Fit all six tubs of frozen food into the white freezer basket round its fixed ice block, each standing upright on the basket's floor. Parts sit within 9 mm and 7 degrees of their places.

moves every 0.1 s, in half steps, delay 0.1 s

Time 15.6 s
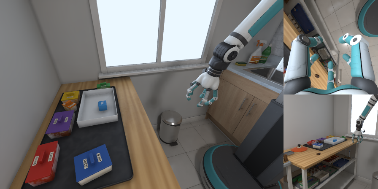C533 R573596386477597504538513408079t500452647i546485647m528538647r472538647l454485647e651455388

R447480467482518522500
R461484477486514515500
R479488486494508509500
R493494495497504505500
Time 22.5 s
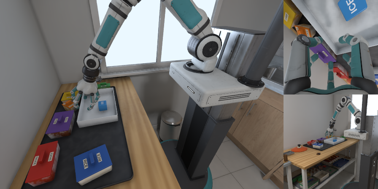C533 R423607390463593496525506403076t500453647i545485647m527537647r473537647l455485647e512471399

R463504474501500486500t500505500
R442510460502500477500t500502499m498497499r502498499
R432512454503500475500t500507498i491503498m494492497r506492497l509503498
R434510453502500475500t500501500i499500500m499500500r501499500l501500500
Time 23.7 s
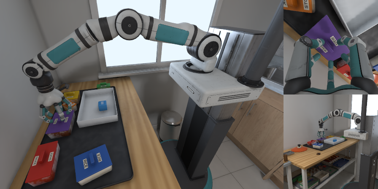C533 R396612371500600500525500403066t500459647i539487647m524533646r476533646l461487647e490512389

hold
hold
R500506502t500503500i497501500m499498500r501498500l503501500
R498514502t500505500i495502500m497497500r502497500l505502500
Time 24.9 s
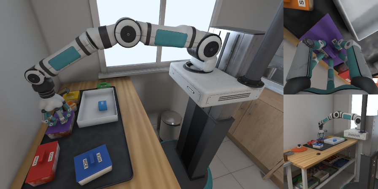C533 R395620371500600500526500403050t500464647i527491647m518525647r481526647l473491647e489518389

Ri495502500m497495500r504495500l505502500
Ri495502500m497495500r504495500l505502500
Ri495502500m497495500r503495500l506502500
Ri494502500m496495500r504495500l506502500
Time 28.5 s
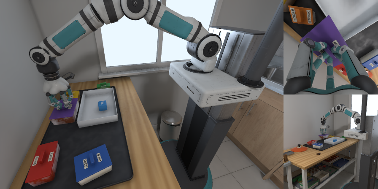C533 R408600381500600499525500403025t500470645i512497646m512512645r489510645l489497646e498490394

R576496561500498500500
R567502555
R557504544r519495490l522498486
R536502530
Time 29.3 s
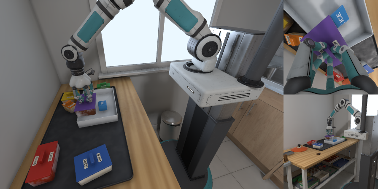C533 R424602394500600499526499404025t500470645i512496646m512512645r489511645l489496646e506478400

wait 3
R502496502
R502498502l522497486
hold
hold
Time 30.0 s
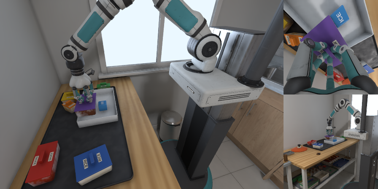C533 R425603394500600499526500404025t500470645i512495646m512512645r489511645l489496646e506478400

hold
R501494504500498500500
R501496504
R501500504500498498500
R501502504
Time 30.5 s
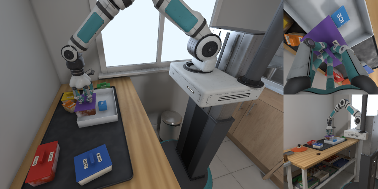C533 R424603394500600499527499404025t500470645i512495646m512512645r489511645l489495646e505479401

R500504502
R500506502
R502512500
R502518502
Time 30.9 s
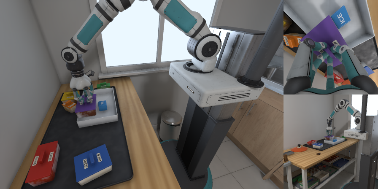C533 R424606394501600499528499404025t500470645i512495646m512512645r489511645l489495646e504480401

R502524500
R502526500
R502528498
R504526497i476498485r520496490l523498485
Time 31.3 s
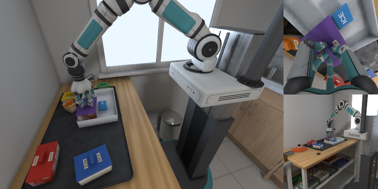C533 R424612394501600499528499404025t500470645i512495646m512512645r489511645l489495646e501484400

R502522498
R502516500
R502510500
R504504501
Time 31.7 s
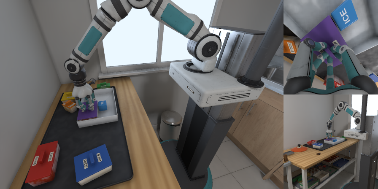C533 R424618393501600499528499404025t500470645i512495646m512512645r489511645l489495646e499487400

R502500502
hold
R502498502
hold
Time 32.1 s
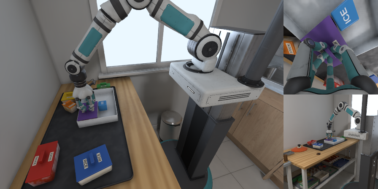C533 R424618393501600499528499404027t500470645i513496647m513512645r488511645l488495646e499487400

hold
R502500502t500505498i488501493m492496496r509496495l512500493
Rt500500501i499500500m500499500r500499500l501500500
R502498502t500499500i501500500m500501500r500501500l499500500
Rr500501500
Rt500499499i500499499m500502499l500499499
Ri500499500m500502500r500502500l500499500
Rt500495500i505497500m502506500r498505500l496498500
R502496502t500490501i513495499m507514501r493514500l487496499
R502488502t500487501i519494499m509519501r489521500l480494499
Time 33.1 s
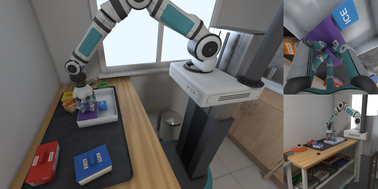C533 R424618393501600499528499404035t500466645i516494646m515516645r486514645l485494646e499487400

R502474502t500487501i521494500m509516501r490518501l478494500
R502456500t500492501i515496501m505509501r494510501l484495501
R501448492
R496460476500498502500t500500501
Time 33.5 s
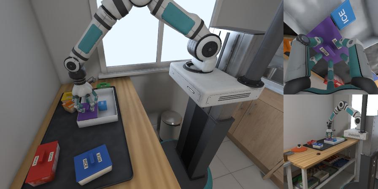C533 R424612393501600499528499404070t500452646i537488646m524533646r476532646l463488646e502482400

R489476453t500502500
R484490426t500503500
R481498408500498502500t500503500
R479498400498496502500t500503500
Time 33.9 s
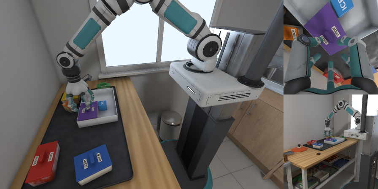C533 R421608381500600500529500404069t500454646i539487646m524533647r476533646l461487646e502484392

R479496396498496502500
R479498396498498502500t500503500
R477498398498498502500
R477498398498496502500t500502500
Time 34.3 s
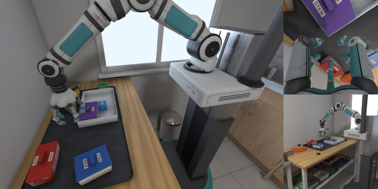C533 R416608358498600500531500405067t500457646i539487646m524533647r476533646l461487646e500492382

R479498398499496504500
R479498398
R477498400498498502500
R479500406498496502500
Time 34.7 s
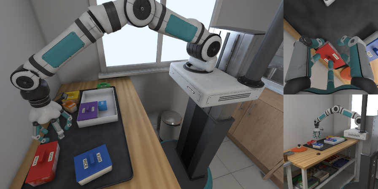C533 R410607335497600499533501406066t500459646i539487646m524533647r476533646l461487646e498505371

R483506422
R490516447498498502500
R495522472
R498516490
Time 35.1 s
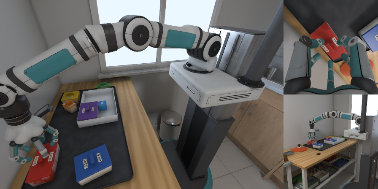C533 R407610319496600499535501406066t500459646i539487646m524533647r476533646l461487646e497519365

R500508500
hold
hold
R503498504
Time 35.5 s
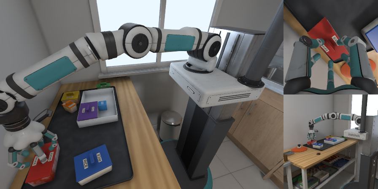C533 R406612318495600499535500406066t500459646i539487646m524533647r476533646l461487646e496521365

hold
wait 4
R503496506
hold
hold
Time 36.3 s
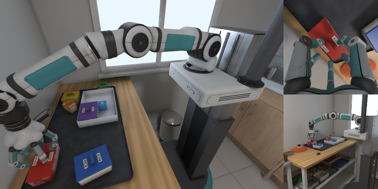C533 R406612319495600499535500406066t500459646i539487646m524533647r476533646l461487646e496520365

hold
R502504502t500502500i498501500m498498500r501499500l502501500
R504510501498500500500t500505500i496501500m497496500r503497500l504502500
R505518503
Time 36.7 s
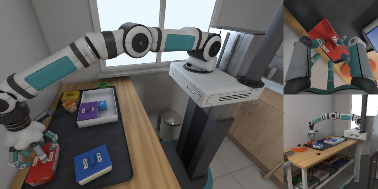C533 R407614319495600498535500406063t500461646i537488646m523532647r477532646l463488646e496521365

R503522504t500505500i496501500m497496500r503497500l504501500
R503522504t500505500i496502500m497496500r502497500l504501500
R502514502t500505500i496502500m497496500r502497500l504501500
R502508502t500499500i496502500m497496500r502497500l504501500
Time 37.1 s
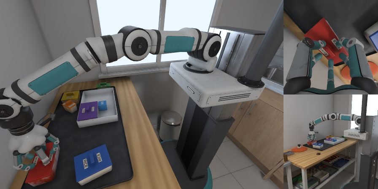C533 R407618319495600498535500406052t500466647i533490646m519527647r480528646l467489646e496524365

R502504502t500499500i496501500m497496500r502497500l504501500
Ri496501500m497496500r502497500l504501500
R503498504i496501500m497496500r502497500l504502500
Ri496501500m497496500r502497500l504502500
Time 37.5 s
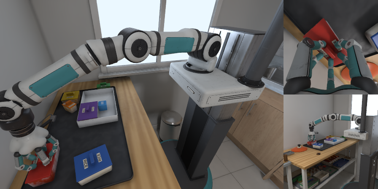C533 R407619319495600498535500406046t500465647i528491646m516522647r482525646l472491646e496525365

Ri496501500m497496500r502497500l504502500
Ri496501500m497496500r502497500l504501500
Ri496501500m497496500r502497500l504501500
Ri496501500m497496500r502497500l504501500
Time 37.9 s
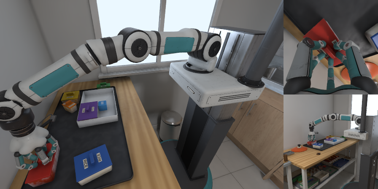C533 R407619319495600498535500406040t500465647i524492646m513518647r484522646l476492646e496525365

Ri496502500m500500499r502497500l504501500
R503498504i495502500m500501499r502497500l504501500
Ri495502500r503496500l504501500
Ri495501500r500501500l505502500
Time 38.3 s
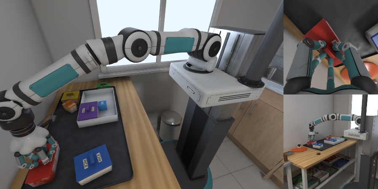C533 R407619319495600498535500406038t500465647i519494647m513518646r486519647l481494647e496525365

Ri495501500l505502500
Ri495502500l505502500
R502498502i495502500r500501500l505502500
Ri495502500l505502500
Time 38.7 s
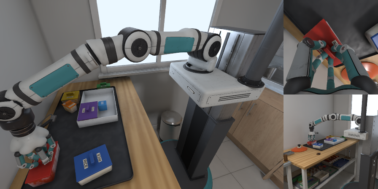C533 R407620319495600498535500406039t500465647i514496647m513518646r485520647l486496647e496525365

Ri494502499l501500499
Rt500504499i494502496m497496498r503496498l506501496
Rt500510496i487504491m492490494r508489494l513504491
Rt500515494i481506485m488484489r512483489l521506486
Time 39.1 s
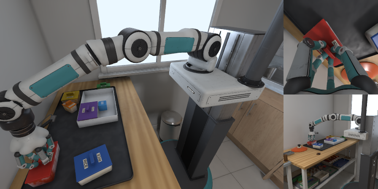C533 R407620319495600498535500406033t500468646i511498646m512515645r486517645l487497646e496525365

Ri480505486r512486490l522505486
Ri479503486m489491492r512492493l522502486
Ri481502488m489492493r512494494l521501487
Ri481501488r512495494l521500487
Ri480501488
Rm488492493r513495494l522499487
hold
R503492504i480500487m488493493r513496494l522498487
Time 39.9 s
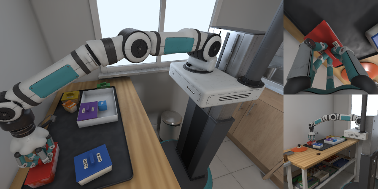C533 R407620319495600498535500406025t500472645i511499646m511511644r487512643l488499646e496525365

hold
hold
Ri479500487m487494492r514497494l522498486
hold
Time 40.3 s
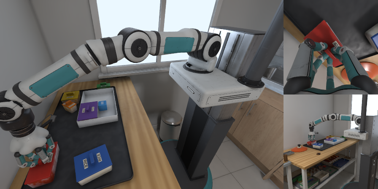C533 R407620319495600498535500406025t500472645i511498646m511511644r488512643l488498646e496525365

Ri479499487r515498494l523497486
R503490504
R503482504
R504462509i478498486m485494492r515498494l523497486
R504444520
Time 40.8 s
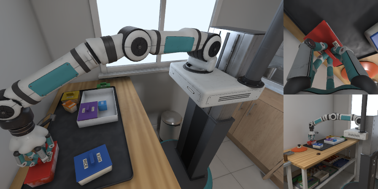C533 R407616319495600498535500406024t500474644i511497646m511511643r488512644l488496646e496521365

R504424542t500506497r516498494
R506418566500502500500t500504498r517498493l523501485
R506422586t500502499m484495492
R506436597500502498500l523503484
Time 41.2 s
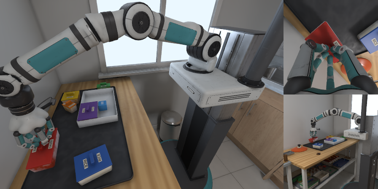C533 R407601332495600498534500406014t500479641i505495643m506509641r495513642l495494643e498502372

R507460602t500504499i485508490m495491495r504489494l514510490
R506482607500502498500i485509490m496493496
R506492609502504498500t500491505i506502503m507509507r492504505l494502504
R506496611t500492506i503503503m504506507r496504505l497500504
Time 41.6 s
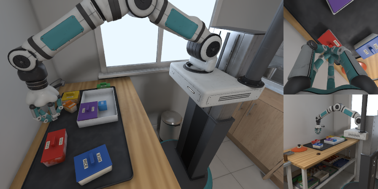C533 R408595354496600498532499405013t500480642i506495644m505507641r493511642l494498644e500491383

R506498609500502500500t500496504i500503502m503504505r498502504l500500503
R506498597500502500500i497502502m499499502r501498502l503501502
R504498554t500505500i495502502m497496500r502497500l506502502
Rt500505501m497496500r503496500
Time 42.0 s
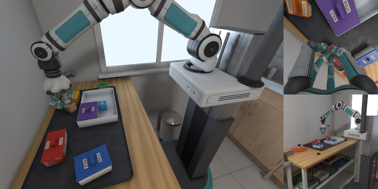C533 R409595373496600497531499405020t500476646i507497649m508512647r491513647l492498649e501486392

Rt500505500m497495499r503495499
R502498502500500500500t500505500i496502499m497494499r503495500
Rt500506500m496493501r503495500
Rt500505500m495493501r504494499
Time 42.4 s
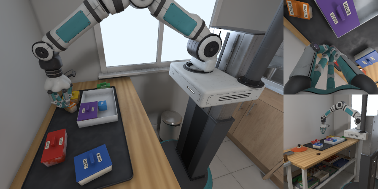C533 R409595373496600498531499405012t500483647i507496651m507509649r493510648l494497651e501486392

Rt500505500r505492501
Rt500506499r505493500
R502498498t500502499i505500497m501500496r500500497l495499497
R502498491t500498499i512497498m506507497r495507497l488497498
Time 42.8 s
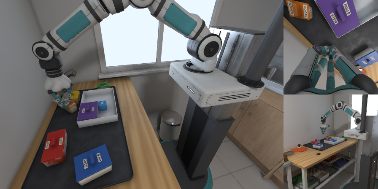C533 R409595373496600498531499405009t500486648i507497651m506509652r493509652l493497650e501486391

R501498471500498500500t500494499i513497497m506508496r493509497l487497497
R498498443500496498500t500491499i514496498m507509497r494509497l485496498
R497498419502494498500t500489500i512496499m507510498r494509498l487496499
R498500401502492498500t500489500i512496499m507510499r494509498l488496499
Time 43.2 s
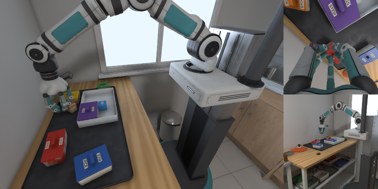C533 R408595361497600498534499406030t500476646i521493647m513518647r487518647l479493646e500490386

R497512397502492498500t500489500i512496500m507510500r493510500l488496500
R498530401502494498500t500489500i512496500m507510500r493510500l488496500
R498552421502496498500t500489500i512497500m507510500r493510500l488496500
R499568449500496498500i508498500
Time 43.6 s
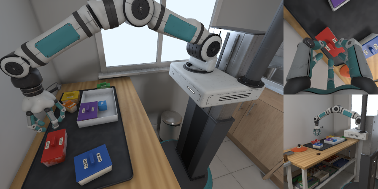C533 R407602340500600500538500408058t500463647i535488647m521529646r479530646l465489646e497503375

R500564476r497504500
R502540491
R502516500
R503504504
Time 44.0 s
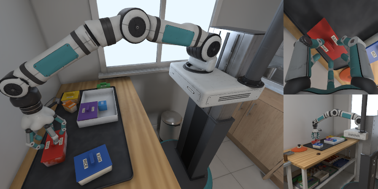C533 R407612336500600500539500408067t500459647i539487647m524533646r476533646l460487646e495511373

hold
hold
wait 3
R500498502
R500500502
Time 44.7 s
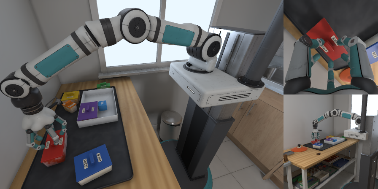C533 R407612336500600500539500408067t500459647i539487647m524533646r476533646l460487646e495511373

hold
hold
hold
R503504504t500503500i497501500m498497500r502497500l503501500
R503512504500500502500t500505500i495501500m497496500r502496500l504501500
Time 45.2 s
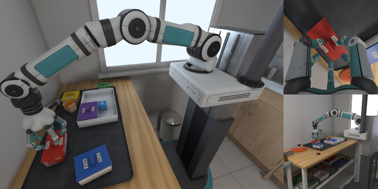C533 R407613336500600500539500408067t500459647i539487647m524533646r476533646l460487646e495512373

R503520504r502496500
R502524502t500505500i495502500m497496500r503496500l504501500
R502522502t500505500i495502500m497496500r503497500l504501500
R502516502t500505500i495502500m497496500r503497500l504501500
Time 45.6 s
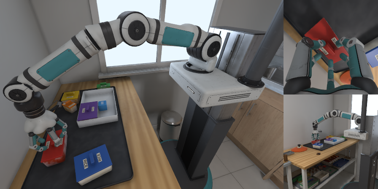C533 R407618336499600500539500408055t500465647i533489647m521529646r479529646l465488646e494514372

R502508502t500499500i495502500m497496500r503496500l504501500
R502504502i495502500m497496500l504501500
Ri495501500m497496500r502496500l504502500
R503498504i495501500m497496500r503496500l504502500
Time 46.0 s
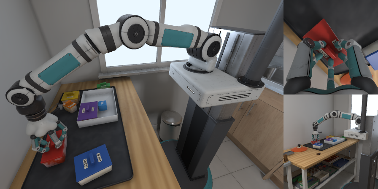C533 R407620336499600500539500408048t500465647i528491647m517524647r482525646l469490646e494516372

Ri495501500m497496500r503496500l504502500
Ri495502500m497496500r503496500l504501500
Ri495502500m497496500r503496500l504501500
Ri495502500m497496500r503496500l504501500
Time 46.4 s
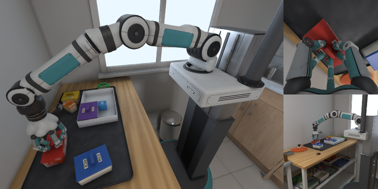C533 R407620336499600500539500408041t500464647i522493647m514520647r485521647l474492646e494515372

Ri495502500m497496500r503496500l504501500
Ri495502500m500500499r500500499l504501500
Ri494502500r500501500l504501501
Ri494502499m500501499l504502500
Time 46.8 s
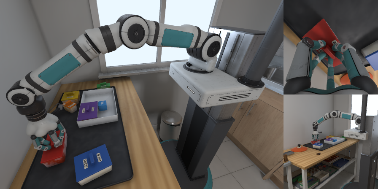C533 R407620336499600500539500408038t500464647i517495647m513517647r486518647l478493646e494515372

Ri494502499r500501500l505502500
Ri494502500l506502500
Ri499500500
Rl506502500
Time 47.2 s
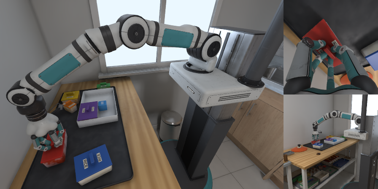C533 R407620336499600500539500408039t500464647i512497648m513518646r485519647l484495647e494515372

Rl506502500
Rt500502500i495501498m499499500r502498499l503501498
Rt500507498i488503494m495493497r506493496l509503494
Rt500512496i481506489m490487492r510487492l516505489
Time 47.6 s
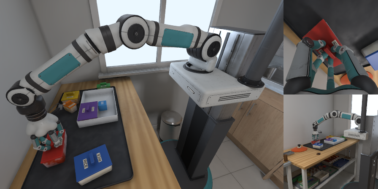C533 R407620336499600500539500408038t500465647i512496647m513518646r486519646l486496648e494515372

Rt500514494i477507485m488484489r513484489l521506486
Ri477505485m489489491l521504486
Ri478504485m490492492r512492492l522502485
Rm490493493r513493493l521501487
Rt500508496i478503485
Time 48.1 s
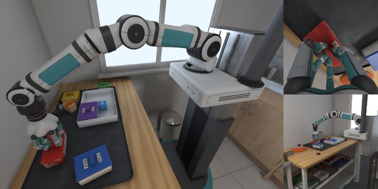C533 R407620336499600500539500408025t500472645i510499646m511511643r487511644l487498646e494515372

Rm489493493r513494493
Ri477502485l521500486
hold
R502494502t500508497m489494494r514495493l522499487
hold
hold
Ri476501484m488495493r515495493l522499486
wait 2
R501490504i476500484m487495494r516496493l522498486
R501482504
R503466508500502500500
R505450515i475499483m487496493r517497493l523497486
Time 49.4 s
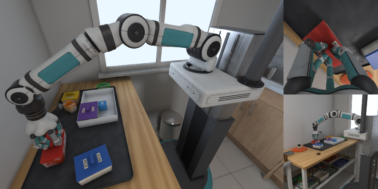C533 R407617337499600500539500408025t500472645i510498647m511511644r487512644l487498646e495513373

R503428538
R503420560500502500500
R504422579
R506436588500504498500i474498483m486497494r517498493
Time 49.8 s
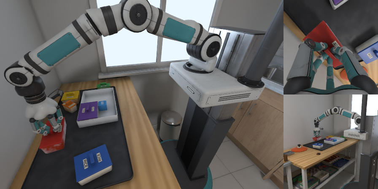C533 R408602348499600500537500407025t500472645i510498647m511511644r488512644l487497646e497499379

R506452597
R506468601500504500500
R505482605500504500500
R505490605500504500500m485497493r518499493l523496485
